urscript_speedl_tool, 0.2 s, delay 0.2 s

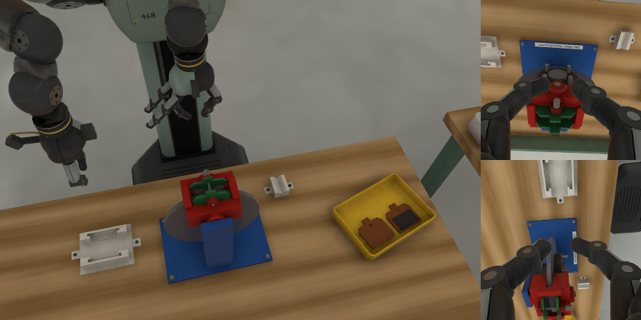R -312 717 469, 1 100 0, -22 0 97, 18, tips 0 -19 145, 23 101 131, 0 17 147, -23 103 129. L -90 714 627, 1 100 -2, 98 0 22, 20, tips 0 20 144, 23 -103 129, 0 -18 147, -23 -103 129. Base. Camera 1078, 1 82 57, 100 -1 0

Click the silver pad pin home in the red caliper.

halt
